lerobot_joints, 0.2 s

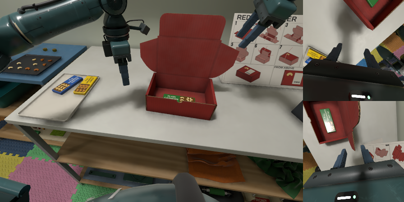R joints 102 29 -70 63 91 -96 -55, 606 -167 244, 26 26 -93, 96 0 27, 44. L joints 99 41 -83 93 98 -103 -7, 482 192 139, -1 -1 -100, -87 -49 1, 68. Torso joints 240. Base. Head 12 43. Camera 110 18 393, 72 15 -68, 21 -98 0
{"right_j1.pos": 102.1, "right_j2.pos": 28.6, "right_j3.pos": -70.5, "right_j4.pos": 63.1, "right_j5.pos": 91.4, "right_j6.pos": -95.9, "right_j7.pos": -55.3, "right_grip.pos": 40, "left_j1.pos": 99.2, "left_j2.pos": 40.9, "left_j3.pos": -82.6, "left_j4.pos": 93.1, "left_j5.pos": 98.4, "left_j6.pos": -102.8, "left_j7.pos": -7.0, "left_grip.pos": 62, "t1.pos": 239.5, "forward.pos": 0.0, "left.pos": 0.0, "turn_left.pos": 0.0, "pan.pos": 12.1, "tilt.pos": 43.0}

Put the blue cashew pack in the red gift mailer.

{"right_j1.pos": 102.1, "right_j2.pos": 28.6, "right_j3.pos": -70.5, "right_j4.pos": 63.1, "right_j5.pos": 91.3, "right_j6.pos": -95.9, "right_j7.pos": -55.2, "right_grip.pos": 40, "left_j1.pos": 99.0, "left_j2.pos": 47.6, "left_j3.pos": -83.0, "left_j4.pos": 93.0, "left_j5.pos": 97.5, "left_j6.pos": -103.4, "left_j7.pos": -5.5, "left_grip.pos": 62, "t1.pos": 239.4, "forward.pos": 0.0, "left.pos": -0.1, "turn_left.pos": 0.0, "pan.pos": 12.1, "tilt.pos": 43.0}
